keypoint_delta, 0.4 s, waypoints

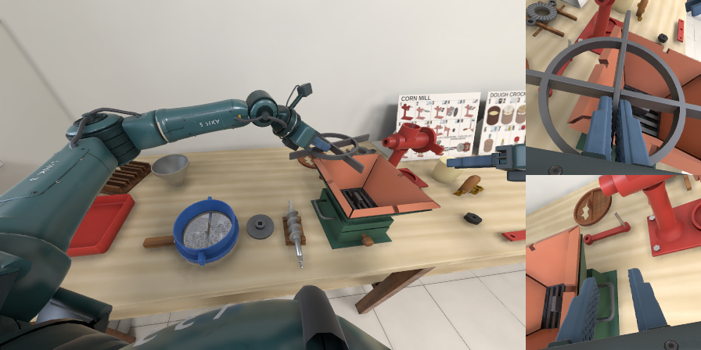R 492 263 357, -39 61 69, 92 31 24, 30. L 166 247 416, 81 55 19, 28 -8 -96, 6. Base. Head 14 40. Camera 499, 0 64 76, 100 0 0

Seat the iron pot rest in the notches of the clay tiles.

R500500499500499501500499501 L603479452487516482497513472 B500500500
